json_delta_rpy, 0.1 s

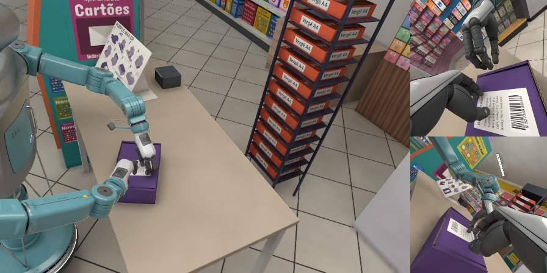R 542 -172 127, 18 50 -85, 28 80 53, 18, tips 15 30 124, 21 63 125, 4 63 126. L 591 -98 92, 1 -1 -100, -54 84 -2, 29, tips 15 -25 124, 21 -69 125, 4 -70 125. Base. Camera 632 -857 897, 16 75 -64, 99 -10 13

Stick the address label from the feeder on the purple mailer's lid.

{"right": {"position": {"x": -8.0, "y": -18.7, "z": 10.4}, "grip": 0.48, "thumb": {"thumb_x": 0.0, "thumb_y": -4.0, "thumb_z": -0.2}, "index": {"index_x": 0.0, "index_y": 4.4, "index_z": 0.0}, "middle": {"middle_x": 0.0, "middle_y": 4.5, "middle_z": 0.1}}, "left": {"position": {"x": 0.3, "y": 5.0, "z": 13.2}, "rotation": {"roll": 0.2, "pitch": 0.5, "yaw": 0.5}, "grip": 0.15, "thumb": {"thumb_x": 0.2, "thumb_y": -5.3, "thumb_z": -1.0}, "index": {"index_x": 0.0, "index_y": 3.2, "index_z": 0.0}, "middle": {"middle_x": 0.1, "middle_y": 1.9, "middle_z": 0.0}}}
